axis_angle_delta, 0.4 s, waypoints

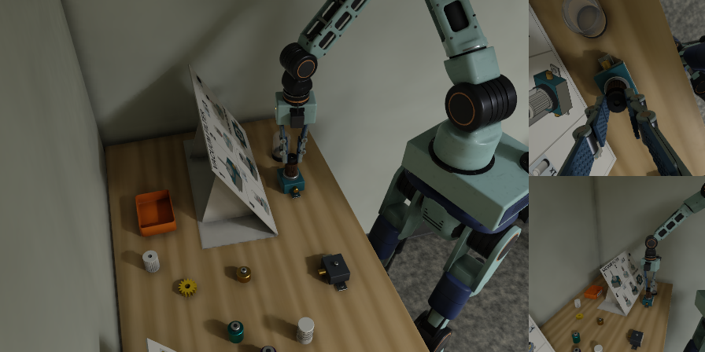R 274 -319 111, 0 0 -100, -84 54 -1, 25. Camera 929 428 1001, -43 -57 -70, -80 60 1

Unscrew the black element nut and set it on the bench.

position: -0.1 0.0 0.1; rotation: 0.00 0.00 1.00 49.5; gripper: 0.0
